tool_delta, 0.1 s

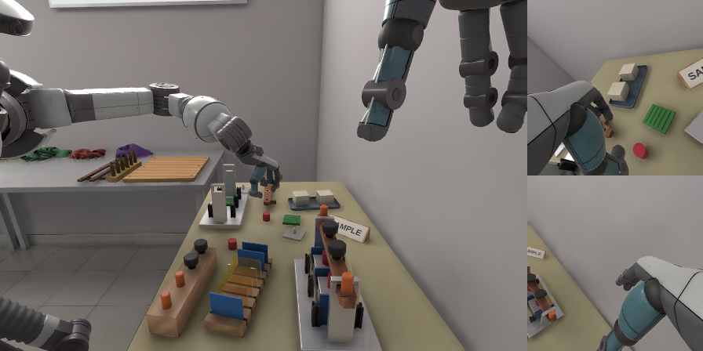R 153 31 247, 0 100 0, 93 0 37, 119, tips 21 -14 152, 30 130 154, 6 130 155. L 3 377 900, 0 100 -1, -66 -1 -75, 33, tips 23 -21 137, 24 -95 139, 9 -54 93. Base. Camera 461, -1 32 95, 100 2 0

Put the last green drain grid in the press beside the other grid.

R500500500500500500500t500500500 L530492504502500480500t500500500i500500500m500500500 B500500500
